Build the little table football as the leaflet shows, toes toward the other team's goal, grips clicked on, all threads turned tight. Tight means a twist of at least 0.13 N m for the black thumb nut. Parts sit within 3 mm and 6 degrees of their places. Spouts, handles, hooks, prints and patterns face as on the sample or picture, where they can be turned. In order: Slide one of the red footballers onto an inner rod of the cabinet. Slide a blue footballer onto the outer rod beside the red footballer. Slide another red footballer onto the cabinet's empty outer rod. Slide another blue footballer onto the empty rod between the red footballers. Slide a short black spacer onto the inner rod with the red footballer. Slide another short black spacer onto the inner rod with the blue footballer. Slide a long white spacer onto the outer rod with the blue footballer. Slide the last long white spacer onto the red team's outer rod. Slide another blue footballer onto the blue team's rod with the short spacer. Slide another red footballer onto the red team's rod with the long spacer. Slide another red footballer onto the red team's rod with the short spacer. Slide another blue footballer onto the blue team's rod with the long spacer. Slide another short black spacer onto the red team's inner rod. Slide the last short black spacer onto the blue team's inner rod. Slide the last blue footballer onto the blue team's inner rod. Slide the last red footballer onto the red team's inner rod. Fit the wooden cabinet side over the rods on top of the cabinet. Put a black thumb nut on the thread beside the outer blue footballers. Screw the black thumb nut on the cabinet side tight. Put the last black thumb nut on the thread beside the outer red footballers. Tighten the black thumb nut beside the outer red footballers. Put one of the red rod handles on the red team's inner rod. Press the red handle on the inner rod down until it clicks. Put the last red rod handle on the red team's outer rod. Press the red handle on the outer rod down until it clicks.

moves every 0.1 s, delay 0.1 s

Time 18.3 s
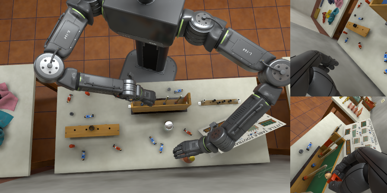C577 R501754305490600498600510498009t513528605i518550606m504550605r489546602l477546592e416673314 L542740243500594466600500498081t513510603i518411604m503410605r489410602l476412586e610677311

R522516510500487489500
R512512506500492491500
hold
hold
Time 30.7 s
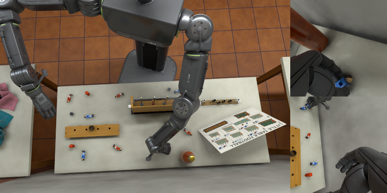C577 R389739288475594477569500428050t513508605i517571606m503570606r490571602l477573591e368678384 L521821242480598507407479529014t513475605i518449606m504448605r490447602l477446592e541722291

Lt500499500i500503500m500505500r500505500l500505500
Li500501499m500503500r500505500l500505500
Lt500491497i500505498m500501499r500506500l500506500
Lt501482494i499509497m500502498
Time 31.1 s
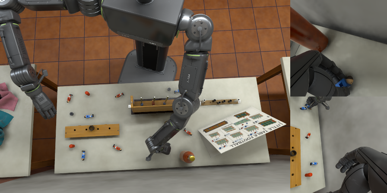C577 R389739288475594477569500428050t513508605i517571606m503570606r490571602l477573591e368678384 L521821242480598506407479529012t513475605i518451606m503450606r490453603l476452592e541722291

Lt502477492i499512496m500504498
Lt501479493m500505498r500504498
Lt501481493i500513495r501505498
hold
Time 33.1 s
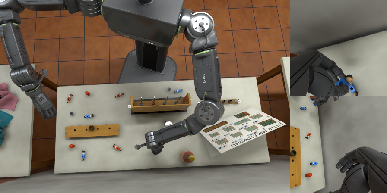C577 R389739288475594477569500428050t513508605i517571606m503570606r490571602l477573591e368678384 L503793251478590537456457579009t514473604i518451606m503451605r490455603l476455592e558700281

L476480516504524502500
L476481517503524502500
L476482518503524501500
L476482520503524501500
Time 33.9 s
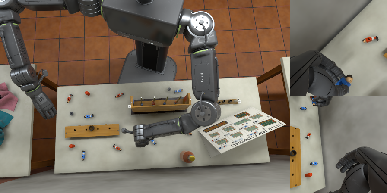C577 R389739288475594477569500428050t513508605i517571606m503570606r490571602l477573591e368678384 L487782263500587549504451587009t514473604i518451606m503451605r490455603l476455592e552693279

L478484524501525500500
L478484524501524500500
L478484526500524500500
L479484526500524501500
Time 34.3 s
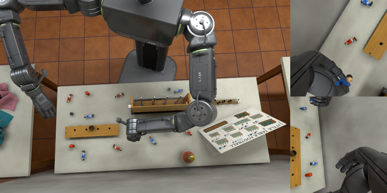C577 R389739288475594477569500428050t513508605i517571606m503570606r490571602l477573591e368678384 L481777270512587548526451583009t514473604i518451606m503451605r490455603l476455592e549692279

L480485527500524501500e484492499
L481486527500524501500e482490499
L481486528499524501500t498482493r500505498e483492500
L482487529499525501500e483493500
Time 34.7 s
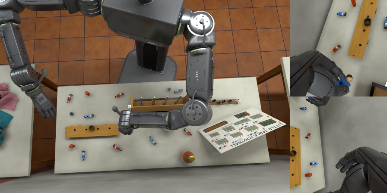C577 R389739288475594477569500428050t513508605i517571606m503570606r490571602l477573591e368678384 L474772279526587541550452572009t514473604i518451606m503451605r490455603l476455592e543688278

L482486529499525501500
L483487530498524501500
L483487530498524502500
L484488531498524503500
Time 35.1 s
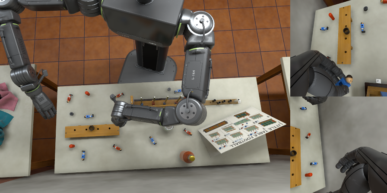C577 R389739288475594477569500428050t513508605i517571606m503570606r490571602l477573591e368678384 L468768287534588532567453558009t513473604i518451606m503451605r489456603l476455592e538686278

L485488531498524503500
L486488531498524503500
L487488532499524504500e483493503
L488488531499524504500
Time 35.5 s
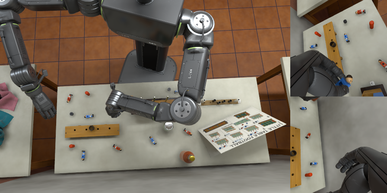C577 R389739288475594477569500428050t513508605i517571606m503570606r490571602l477573591e368678384 L463765297539590520582457538009t513473604i518451606m503451605r489456603l476455592e533685279

L489489532499524505500r501506497
L490490531499524505500
L490490531499524506500
L491490530499523507500
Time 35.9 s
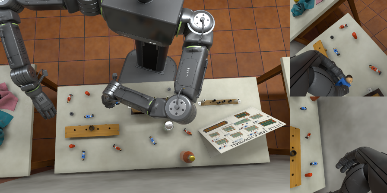C577 R389739288475594477569500428050t513508605i517571606m503570606r490571602l477573591e368677384 L459761307538592508591462514009t513473604i518451606m503451605r489456602l476455592e529682280

L493491529499523507500
L494492528500523508500
L495493525501523509500
L497493522501523510500
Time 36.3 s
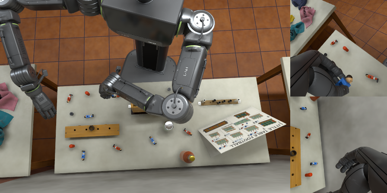C577 R389739288475594477569500428050t513508605i517571606m503570606r490571602l477573591e368677384 L456758316531595497595469490009t513473604i518451606m503451605r489456602l476455592e526682280

L498494518502521510500
L500496513502517508500e504501499
L501498507502511506500e504500499
L501499503501506504500
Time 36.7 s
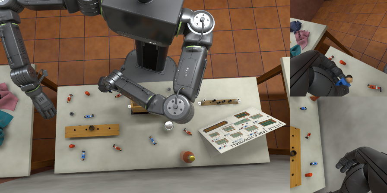C577 R389739288475594477569500428050t513508605i517571606m503570606r490571602l477573591e368677384 L454757321519598493592480466009t513473604i518451606m503451605r489456602l476455592e528682280

hold
hold
hold
B500501503
B500503513
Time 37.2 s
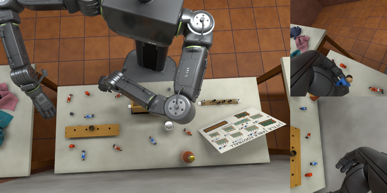C577 R389739288475594477569500428050t513508605i517571606m503570606r490571602l477573591e368677384 L454757321517598493592482464009t513473604i518451606m503451605r489456602l476455592e528682280

B500507530
B500512547
B500515560
B500517567
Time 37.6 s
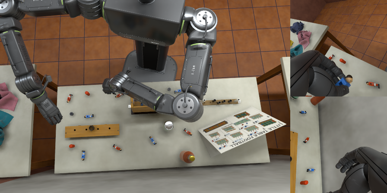C577 R402739277478594474576500435050t513508605i517571606m503570606r490571602l477573591e374677367 L464757316518598495595482473009t513473604i518451606m503451605r489456602l476455592e545682283

Lt497481493i499514494r502506497 B500517569
B500516565
B500514556
B500511543
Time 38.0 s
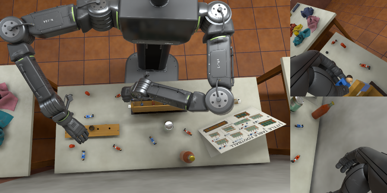C577 R429739260482594471586500449050t513508605i517571606m503570606r490571602l477573591e383677347 L483757309518598498598482490009t513474604i518452606m503451605r489456602l476455592e565682289

Li498513495m501503498r501505498 B500507527
hold
hold
L499500502
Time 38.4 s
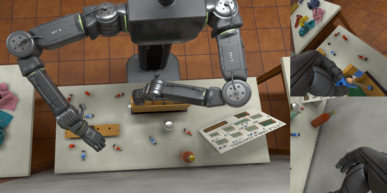C577 R444739253485594469590500456050t513508605i517571606m503570606r490571602l477573591e390677336 L493757307518598500598482499009t513474604i517452606m504451605r490456602l476455592e576682294

Lt498483494i500511495m500502499
Lt498487496i500509497m500501500
hold
hold
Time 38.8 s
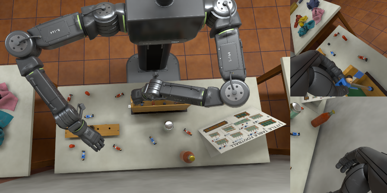C577 R442739253485594469590500456050t513508605i517571606m503570606r490571602l477573591e390677336 L492757307518598500598482498010t512474605i518452606m504451605r490456602l476455592e576682294

Li499510496
hold
hold
hold
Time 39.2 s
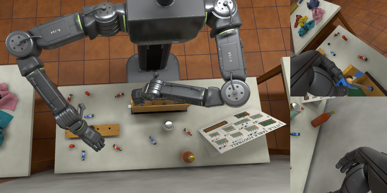C577 R442739253485594469590500456050t513508605i517571606m503570606r490571602l477573591e390677336 L492757307518598500598482498010t512474605i517452606m504451605r490456602l476455592e576682294

L500506500501499502500
L498512499502497503500
L498512499
hold
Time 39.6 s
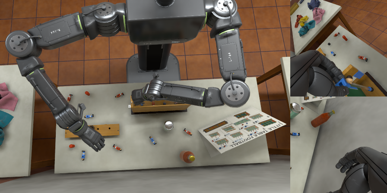C577 R443739254485594469590500456050t513508605i517571606m503570606r490571602l477573591e390677336 L492759307517599501599483499010t512474605i517452606m504451605r490456602l476455592e576684294

hold
L501500501
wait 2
L501500502
L500502503500499501500
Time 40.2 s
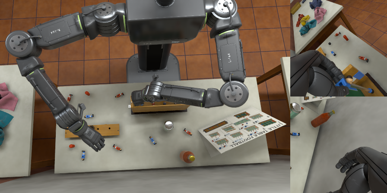C577 R443739253485594469590500456050t513508605i517571606m503570606r490571602l477573591e390677336 L491760307515599502599485501010t512474605i517452606m504451605r490456602l476455592e576686294

L500504505t499485496i500508497
L500505504
L501505503
L501505502
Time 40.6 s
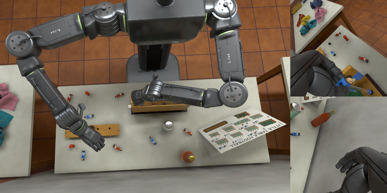C577 R443739253485594469590500456050t513508605i517571606m503570606r490571602l477573591e390677336 L491762308515599502599485501010t513474605i517451606m504451605r490456602l476455592e576687295

L501505501
L500505501
L500505501
L500505501
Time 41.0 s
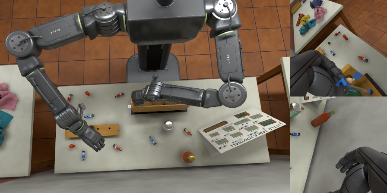C577 R443739253485594469590500456050t513508605i517571606m503570606r490571602l477573591e390677336 L491764308515599502599485502010t513474605i517451606m504451605r490456602l476455592e576689295

L501504501
L501503501
hold
hold
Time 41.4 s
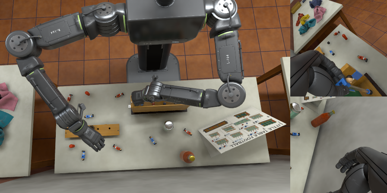C577 R443739253485594469590500456050t513508605i517571606m503570606r490571602l477573591e390677336 L491765308515599502599485501010t513474605i517451606m504451605r490456602l476455592e576690295

hold
L501504502495501502500
L502508503489501504500t499488496m499500500r500504498
L502510505483502506500t499489496i500508497
L503509505479503508500t498490497
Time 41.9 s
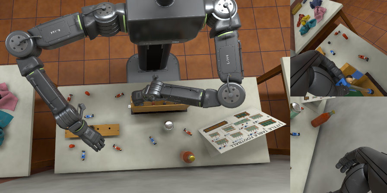C577 R442739253485594469590500456050t513508605i517571606m503570606r490571602l477573591e390677336 L491766308513599498599487501010t513474605i517451606m504451605r490456602l476455592e577692295

L502508505477504508500t498491497i500507498
L502509505477504509500t499490497
L502509505477503509500t500489497r501502499
L502509504476503509500t500490497i500508497
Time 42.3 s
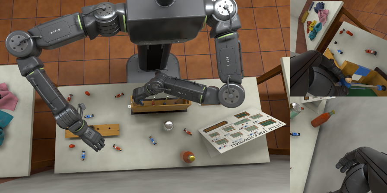C577 R443739253485594469590500456050t513508605i517571606m503570606r490571602l477573591e390677336 L491770308503596471600497499010t512474605i517451606m503450605r489457602l476455592e582704299

L502508504476503508500t501489497m501502499r501500500e510532516
L502509504476503508500r500499501e508530516
L502510504476504508500
L502511504476504509500m500502499
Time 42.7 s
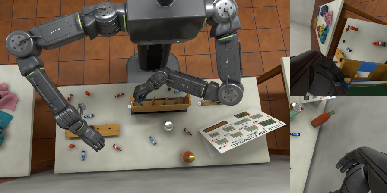C577 R443739254485594469590500456050t513508605i517571606m503570606r490571602l477573591e390677336 L492772308494586449600505496010t512474604i518452606m504450605r490458601l476455592e584712303

L502512503477504508500
L502516503479503508500
L501528502485502505500e502526520
L501542502e497525519
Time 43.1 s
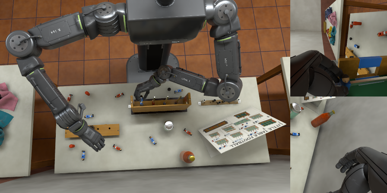C577 R443739254485594469590500456050t513508605i517571606m503570606r490571602l477573591e390678336 L492776309484569429599512490010t512474604i518452606m504450605r490457602l476455592e587722310

L501551501e492524518
L500555501t503489497e490524519
L500553501e489523519
L500549501e488521518
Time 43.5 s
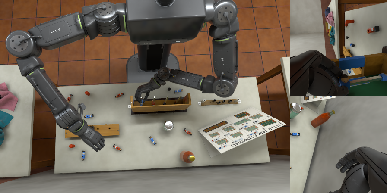C577 R443739254485594469590500456050t513508605i517571606m503570606r490571602l477573591e390678336 L492791309482563425598514488010t512474605i518452605m504451605r490457602l476455592e585730317

L500537501e490515513
L500524501e493509509
Le496504504
L500504501
